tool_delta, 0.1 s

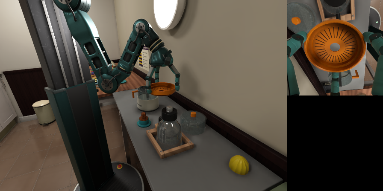R 65 200 575, 0 100 -1, -94 0 35, 118, tips 0 -69 154, 58 34 153, -57 33 153. Base. Camera 413, -2 38 92, 100 6 0

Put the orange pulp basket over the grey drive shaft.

R456532502499499483485t500507501i485486501m515487500 B500500500
